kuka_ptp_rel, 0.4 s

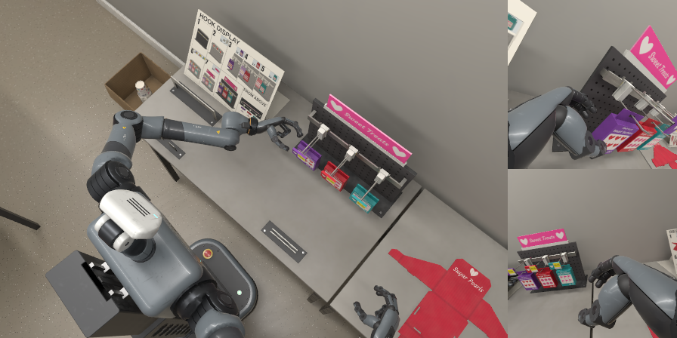R joints 26 129 -64 104 -154 -45 -53, 420 -452 301, 17 72 -67, 98 -16 7, 53, tips 16 12 124, 27 82 125, 6 82 125, -13 40 66. L joints 29 53 -56 95 60 3 74, 631 89 157, 12 -94 -31, -99 -13 -1, 53, tips 17 -12 124, 27 -82 125, 6 -82 124, -13 -40 67. Torso joints 695. Base. Camera 176 -340 1584, 19 29 -94, 76 -65 -5

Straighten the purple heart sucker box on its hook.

R: PTP_REL {A1 -0.02, A2 -0.05, A3 0.02, A4 -0.06, A5 -0.03, A6 -0.01, A7 0.03}
R: GRIP(53.5)
L: PTP_REL {A1 -0.54, A2 -5.06, A3 1.35, A4 -2.44, A5 -1.40, A6 -1.20, A7 -1.99}
